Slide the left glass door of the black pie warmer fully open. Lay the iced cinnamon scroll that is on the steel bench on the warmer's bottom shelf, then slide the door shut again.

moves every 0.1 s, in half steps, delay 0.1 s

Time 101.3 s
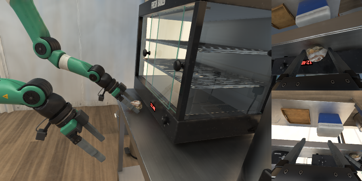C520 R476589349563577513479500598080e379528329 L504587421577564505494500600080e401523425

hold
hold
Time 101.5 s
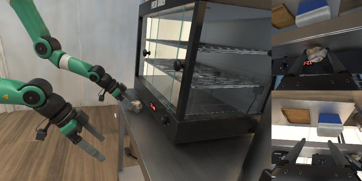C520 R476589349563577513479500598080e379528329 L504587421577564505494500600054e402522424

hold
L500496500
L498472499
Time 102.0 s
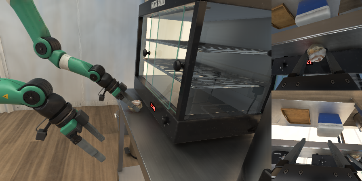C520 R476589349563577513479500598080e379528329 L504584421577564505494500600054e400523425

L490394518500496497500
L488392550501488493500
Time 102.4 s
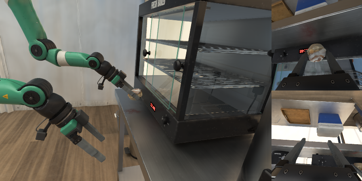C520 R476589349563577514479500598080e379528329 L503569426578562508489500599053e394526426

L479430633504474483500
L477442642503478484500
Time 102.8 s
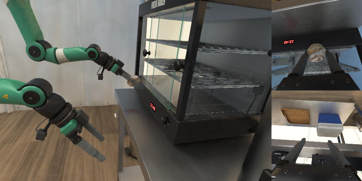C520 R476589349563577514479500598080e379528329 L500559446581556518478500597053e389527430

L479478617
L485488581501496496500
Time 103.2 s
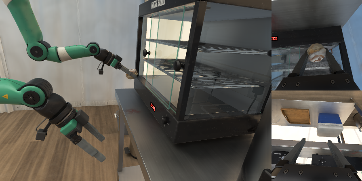C520 R476589350563577514479500598080e379528329 L497557461582553521475500597053e388527433

hold
hold
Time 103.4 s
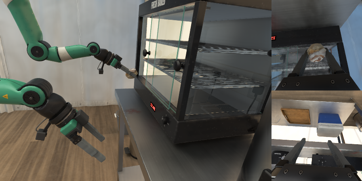C520 R476589349563577513479500598080e379528329 L497557462582553521475501597053e388527433

hold
L532500508
L567502516
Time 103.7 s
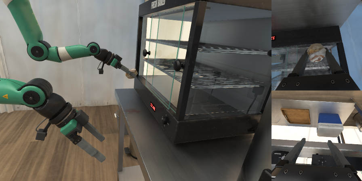C520 R476589349563577513479500598080e379528329 L497557462582553521475500597053e388527433

L608502529
L631502535
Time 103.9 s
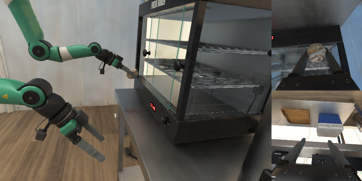C520 R476589349563577513479500598080e379528329 L502557463582553521474501597053e395525435

L637504538
L634506538
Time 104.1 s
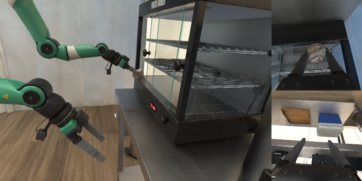C520 R476589349563577513479500598080e379528329 L512557466582553521475501597053e405520438

L610510531
L580516522
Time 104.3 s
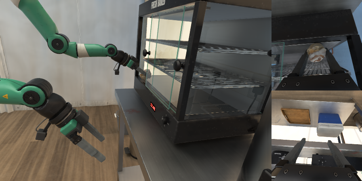C520 R476589349563577513479500598080e379528329 L522558468582553521475500597053e416513441

L547514512
L522512505
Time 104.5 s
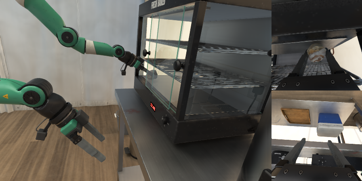C520 R476589349563577513479500598080e379528329 L529559470582553521475500597053e423506443

hold
hold
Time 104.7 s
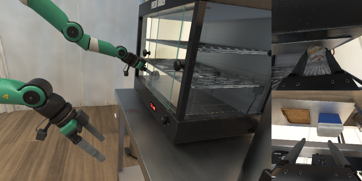C520 R476589349563577513479500598080e379528329 L530560471582553521475500597053e425504443

L500500500
hold
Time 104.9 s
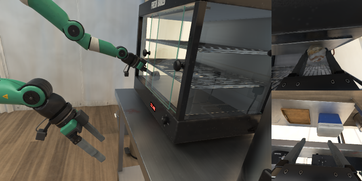C520 R476589349563577513479500598080e379528329 L530560471582553521474500597053e425503443

hold
L500500500502500501525
hold
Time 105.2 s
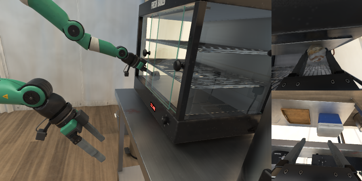C520 R476589349563577513479500598080e379528329 L530560471582553521474500597053e425504443

hold
hold
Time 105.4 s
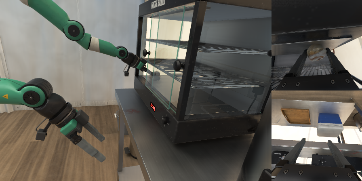C520 R476589349563577513479500598080e379528329 L530560471582553522474500597078e425503443

hold
L483498496
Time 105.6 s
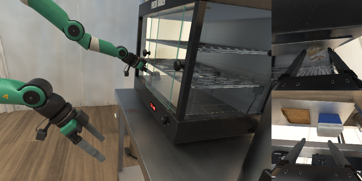C520 R476589349563577513479500598080e379528329 L530560471582553522475500597078e425503443

L461494491
L432492483
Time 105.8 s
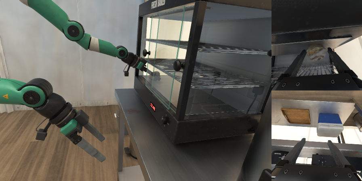C520 R476589350563577513479500598080e379528329 L529560470582553522474500597078e422507442

L404490472
L383490466
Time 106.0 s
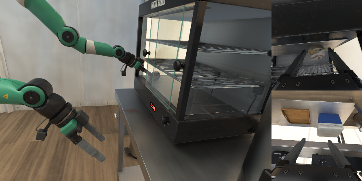C520 R476589349563577513479500598080e379528329 L523559469582554522474500597078e414514440

L369492457
L371494440501500498484
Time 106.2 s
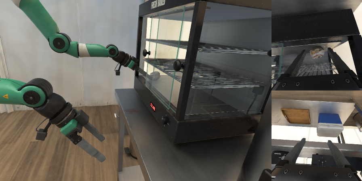C520 R476589349563577513479500598080e379528329 L514559466582554522474500597078e404521437

L391492415
L421488388
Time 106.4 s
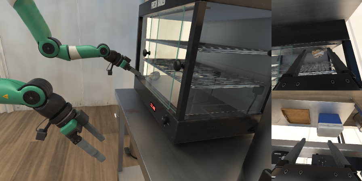C520 R476589350563577513479500598080e379528329 L504558461582553522474499597062e394525434

L457482366
L482478361
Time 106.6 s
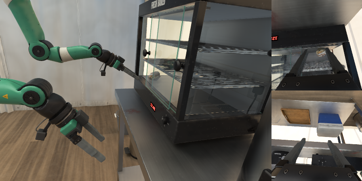C520 R476589349563577513479500598080e379528329 L499557452582553522474499597062e388527431

L498478367498500499500
L502482393
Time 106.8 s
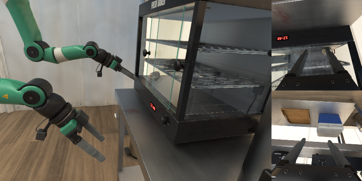C520 R476589349563577513479500598080e379528329 L499555441582553522474499597062e387528428

L503488430
hold
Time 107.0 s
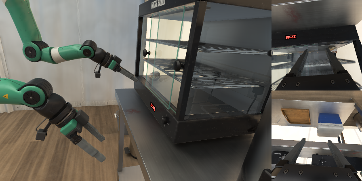C520 R476589349563577513479500598080e379528329 L499554434582553522474500597062e388527427

L501498486
L501500496500500500500
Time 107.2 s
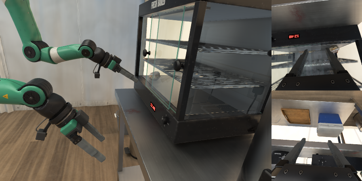C520 R476589349563577513479500598080e379528329 L499554433582553522474500597062e388527426

hold
hold
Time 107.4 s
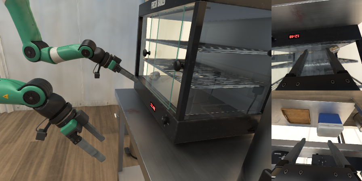C520 R476589349563577513479500598080e379528329 L499554433582553522474500597062e388527426

hold
R500498500 L500498500
R500490500e500488500 L500490500e500488500
R500476500e500474500 L500474500e500474500
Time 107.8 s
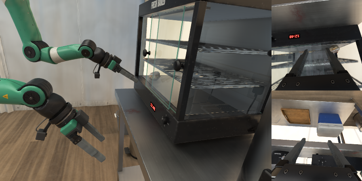C520 R476589349563577513479500598080e379528329 L499554433582553522474500597062e388527426

R500458500e500456500 L500458500e500456500
R500442500e498446499 L500442500e500446500
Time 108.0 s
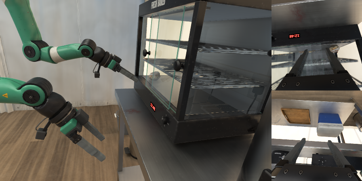C520 R476587349563577513479500598080e379525329 L499552433582553522474500597062e388525426

R500430500e497440500 L500430500e500440500
R500428500e497438500 L500428500e500438500
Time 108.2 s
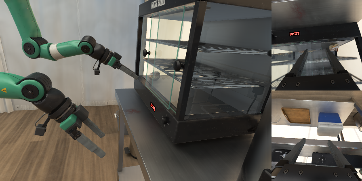C520 R476583349563577513479500598080e379521329 L499548433582553522474500597062e388520426

R500432500e498438499 L500430500e500438500
R500436500e500438500 L500436500e500438500
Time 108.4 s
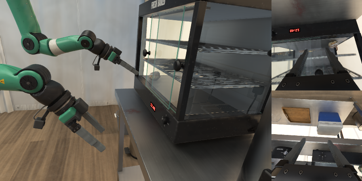C520 R476577349563577513479500598080e379516329 L499542433582553522474500597062e388516426

R500438500e500438500 L500440500e500438500
R500436500e500438500 L500438500e500438500
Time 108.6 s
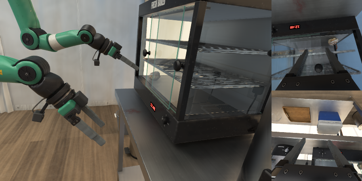C520 R476572349563577513479500598080e379511329 L499537433582553522474500597062e388511426

R500438500e500438500 L500438500e500438500
R500438500e500438500 L500438500e500438500
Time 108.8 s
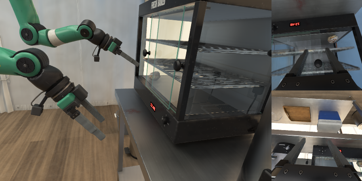C520 R476568349563577513479500598080e379507329 L499533433582553522474500597062e388506426

R500440500e500438500 L500440500e500438500
R500440500e500438500 L500440500e500438500
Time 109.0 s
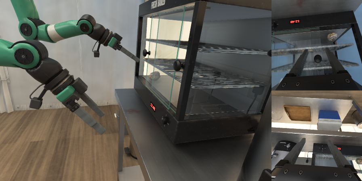C520 R476563349563577513479500598080e379502329 L499528433582553522474500597062e388502426

R500440500e500438500 L500440500e500438500
R500444500e502438501 L500444500e500438500
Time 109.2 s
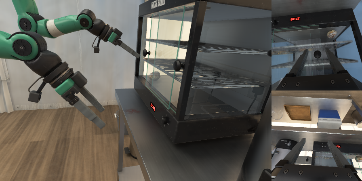C520 R476558349563577513479500598080e379498329 L499523433582553522474500597062e388497426

R500456500e503444500 L500456500e497444500
R500472500e503460500 L500472500e497460500
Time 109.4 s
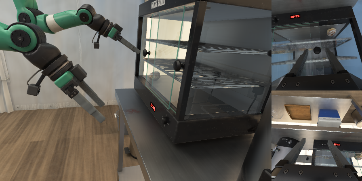C520 R476554349563577513479500598080e379493329 L499519433582553522474500597062e388492426

hold
hold
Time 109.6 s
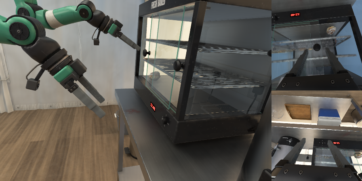C520 R476552349563577513479500598080e379490329 L499517433582553522474500597062e388490426

hold
hold
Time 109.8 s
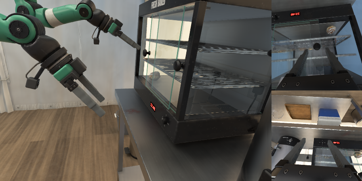C520 R476552349563577513479500598080e379490329 L499517433582553522474500597062e388490426

L521518507497500510494
L541534513493500521492
